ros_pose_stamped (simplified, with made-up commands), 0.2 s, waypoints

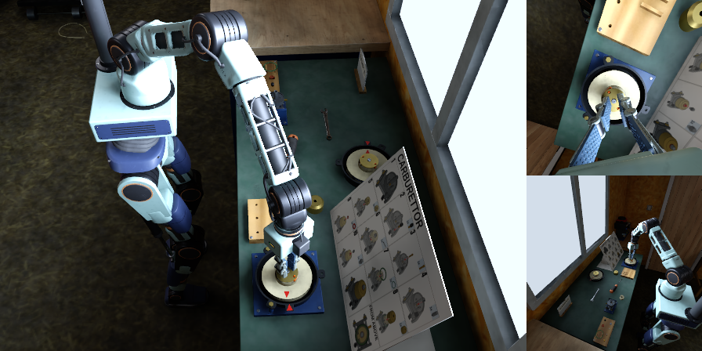R 357 -505 86, 1 -1 -100, 82 57 0, 18. Camera 252 -1069 1160, 6 62 -78, 99 -10 -1
pose: {position: {x: 0.3568, y: -0.5045, z: 0.0857}, orientation: {x: 0.465, y: 0.885, z: -0.001, w: 0.005}}
gripper: {position: 0.0177}

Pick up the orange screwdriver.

pose: {position: {x: 0.3567, y: -0.5046, z: 0.0877}, orientation: {x: 0.465, y: 0.885, z: 0.000, w: 0.004}}
gripper: {position: 0.0244}
